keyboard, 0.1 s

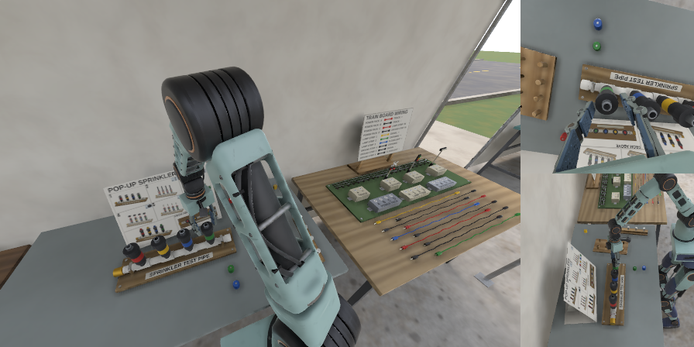R -217 592 413, -1 100 1, -70 0 -72, 59. Base. Camera 754, 0 62 78, 100 0 0

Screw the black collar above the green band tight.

> s1 q12
